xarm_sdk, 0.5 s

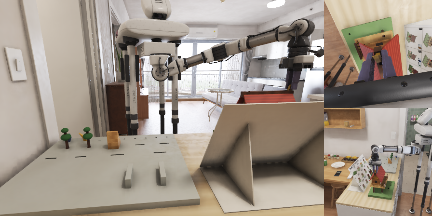R 748 400 272, 0 0 -100, 96 -27 0, 16. Base. Camera 1195 -348 344, -91 34 -23, 35 94 -1
arm.set_servo_cartesian([747.8, 400.5, 271.8, 179.9, 0.2, 74.4])
arm.set_gripper_position(126)
base.move(0.0, 0.0, 0.0)

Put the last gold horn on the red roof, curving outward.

arm.set_servo_cartesian([746.8, 398.6, 294.1, 180.0, 0.2, 74.4])
arm.set_gripper_position(189)
base.move(0.0, 0.2, 0.0)
